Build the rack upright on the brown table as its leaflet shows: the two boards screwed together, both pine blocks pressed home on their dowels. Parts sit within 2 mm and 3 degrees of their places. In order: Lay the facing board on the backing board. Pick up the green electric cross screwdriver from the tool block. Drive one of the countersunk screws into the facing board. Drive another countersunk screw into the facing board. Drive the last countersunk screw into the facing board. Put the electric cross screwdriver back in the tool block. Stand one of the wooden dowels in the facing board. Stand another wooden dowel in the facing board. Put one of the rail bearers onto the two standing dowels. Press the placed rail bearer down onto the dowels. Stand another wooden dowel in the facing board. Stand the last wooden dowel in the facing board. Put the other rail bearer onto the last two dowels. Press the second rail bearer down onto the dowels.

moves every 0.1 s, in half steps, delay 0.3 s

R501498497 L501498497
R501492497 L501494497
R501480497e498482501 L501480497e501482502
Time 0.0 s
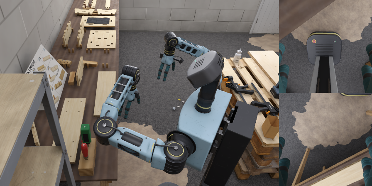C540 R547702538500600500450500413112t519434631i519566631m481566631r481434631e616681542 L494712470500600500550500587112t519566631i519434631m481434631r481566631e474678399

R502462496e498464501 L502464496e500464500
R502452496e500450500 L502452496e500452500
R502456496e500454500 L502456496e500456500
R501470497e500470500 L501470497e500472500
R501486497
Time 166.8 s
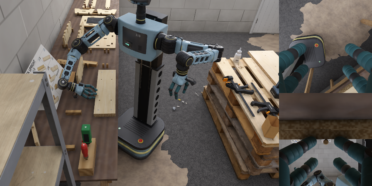C540 R431766557592539506493500600024t519480631i519520631m481520631r481480631e400708619 L561708500500600500432500427054t519535631i519465631m481465631r481535631e616671550

R487500502496500537500i500499500
R485500503496500544500
R487498502497500546500
R487500502496500547500e475458520
R489502502496500547500
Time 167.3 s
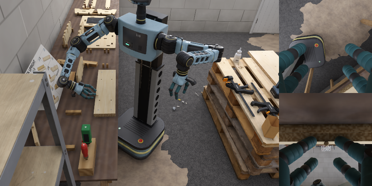C540 R428766557584554506493500600025t519480631i519521632m481520631r481480631e396703623 L561709500500600500432500427054t519535631i519465631m481465631r481535631e616671550

R492502503496500547500
R495504503497500548500
R497506502499500547500
R498510501497500546500
R503510501496500544500
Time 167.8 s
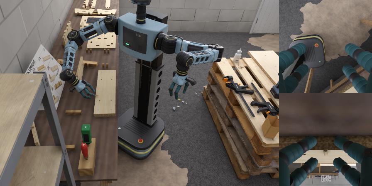C540 R425767557560580504493500600024t519480631i519520632m481520631r481480631e392695627 L561709500500600500432500427054t519535631i519465631m481465631r481535631e616671550

R504508502496500537500
R504506502497500527500
R501502502499500516500
hold
R499500503
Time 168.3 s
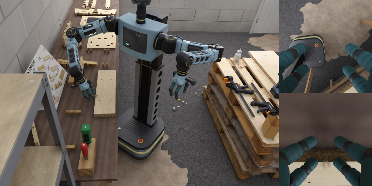C540 R424770557532595502493500600024t519480631i519520632m481520631r481480631e391691626 L561709500500600500432500427054t519535631i519465631m481465631r481535631e616671550

hold
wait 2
R504498502
R509498503
hold
hold
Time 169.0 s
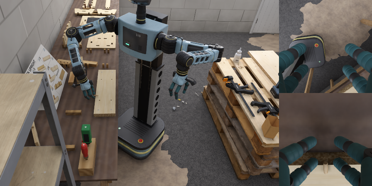C540 R424770557527596502493500600024t519480631i519520632m481520631r481480631e391691626 L561709500500600500432500427054t519535631i519465631m481465631r481535631e616671550

hold
hold
Rt500505500i500494500m500496501r500505500
hold
Rt500505500i500494500m500495500r500506500
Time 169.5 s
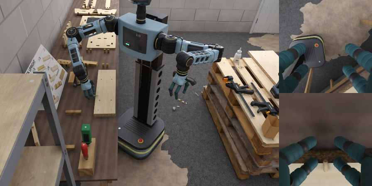C540 R425770557527596502493500600024t519480631i519520632m481520631r481480631e391691626 L561709500500600500432500427054t519535631i519465631m481465631r481535631e616671550

Rt500505500i500494500m500494500r500506500
Rt500505500i500494500m500494500r500505500
Rt500505500i500494500m500494500r500506500
Rt500505500i500494500m500494500r500506500
Rt500505500i500494500m500494500r500506500
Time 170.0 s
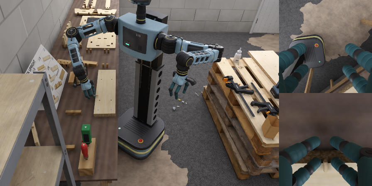C540 R425770557527596502493500600010t519487631i519512632m481514631r481487631e391691626 L561709500500600500432500427054t519535631i519465631m481465631r481535631e616671550

Rt500505500m500499499r500500499
Rt500502499i500495498m500493497r500506497
Rt500502498i500495496r500507496
Ri500495497m500493497r500507497
R501494502
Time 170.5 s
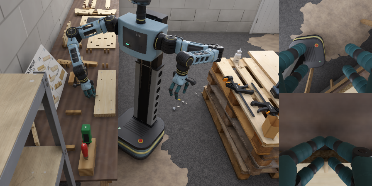C540 R425770557527596502493500600000t519493632i519506632m481511632r481490632e391691626 L561709500500600500432500427054t519535631i519465631m481465631r481535631e616671550

R501484502
R504474502
R509472503
R515474504
R522478504
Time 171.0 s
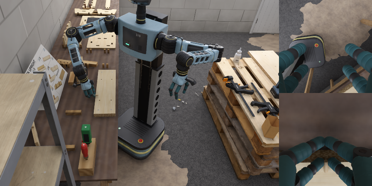C540 R426768557527596502493500600000t519493630i519506631m481511632r481491631e390691626 L561709500500600500432500427054t519535631i519465631m481465631r481535631e616671550

R519484504
R514490503
hold
hold
hold
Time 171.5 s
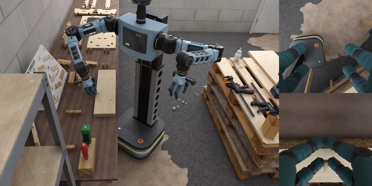C540 R429764558527596502493500600000t519493630i519506631m481511632r481491631e390689626 L561709500500600500432500427054t519535631i519465631m481465631r481535631e616671550

R499498503503508498500
R501496502508516497500
R503492501514526495500
R504488499517534493500
R504488499519538492500
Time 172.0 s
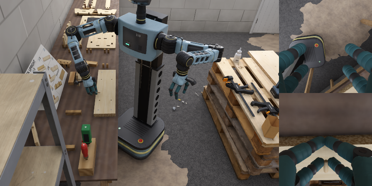C540 R430763558528596503497498600000t519493630i519506631m481511632r481491631e390689626 L561709500500600500432500427054t519535631i519465631m481465631r481535631e616671550

R504488502520540491500
R506490501522540492500
R506490501522542492500t500501499i500497498
R506490501523540494500
R507490500522540492500
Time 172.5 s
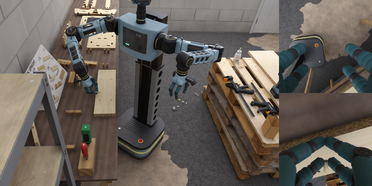C540 R431761557535593507524484596000t519493630i519506631m481511632r481491631e390690624 L561709500500600500432500427054t519535631i519465631m481465631r481535631e616671550

R506492498524540493500
R507492500524540493500
R506492498524540493500t500502500i500496499
R507492500524538493500
R507492500524538493500
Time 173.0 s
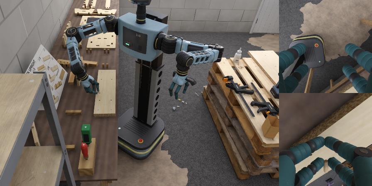C540 R432759557543590512550466580000t519492630i519505630m481511632r481491631e391690622 L561709500500600500432500427054t519535631i519465631m481465631r481535631e616671550

R509492499526538492500e502496489
R508492497526538492500
R508492497526538492500i500496498
R508492497527538493500
R508492497527538493500
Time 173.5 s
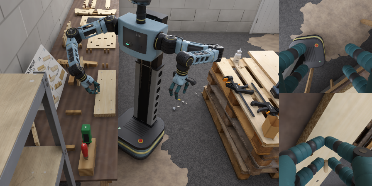C540 R434757556552584515568448551000t519492631i519505631m481511632r481491631e392690620 L561709500500600500432500427054t519535631i519465631m481465631r481535631e616672550

R509492496529536492500
R509492496529536492500
R508494494529536492500
R508494494529536492500
R508494494530534491500
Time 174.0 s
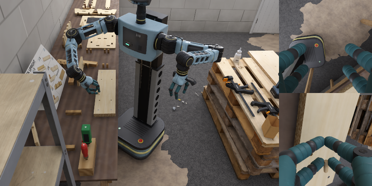C540 R436756555560578516575438522000t519492631i519505631m481511632r481491631e392691619 L561709500500600500432500427054t519535631i519465631m481465631r481535631e616672550

R508494494530534491500
R508494494530534491500
R508494494530534491500
R507494493532532490500i500497498
R507496493532532490500
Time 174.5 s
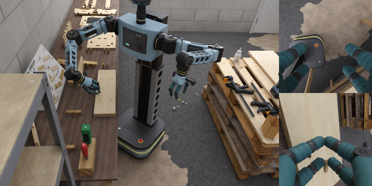C540 R438754553569570517572432487000t519492631i519505631m481511632r481491631e394692617 L561709500500600500432500427054t519535631i519465631m481465631r481535631e616672550

R507496493533530492500
R507498493535532491500
R505498494535530491500i500496499
R505500497534530489500
R503500498534528489500
